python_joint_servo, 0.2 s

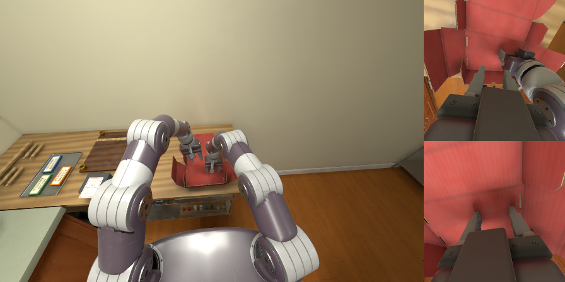R joints -15 66 16 65 0 33 15, 527 -60 15, 1 0 -100, 1 -100 0, 64. L joints -14 39 26 70 18 43 1, 519 30 161, 0 -22 -98, 2 -98 22, 42. Torso joints 867. Base. Camera 17 -6 842, 67 -6 -74, -9 -100 0
right.servo_j([-0.267, 1.147, 0.274, 1.142, -0.001, 0.574, 0.257])
right.gripper.move(0.064)
left.servo_j([-0.236, 0.687, 0.454, 1.227, 0.313, 0.747, 0.025])
left.gripper.move(0.042)
torso.move(0.867)
base.move(0.000, 0.000, 0.000)

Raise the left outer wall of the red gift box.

right.servo_j([-0.267, 1.176, 0.276, 1.124, 0.000, 0.564, 0.255])
right.gripper.move(0.065)
left.servo_j([-0.242, 0.773, 0.396, 1.127, 0.213, 0.835, -0.069])
left.gripper.move(0.044)
torso.move(0.866)
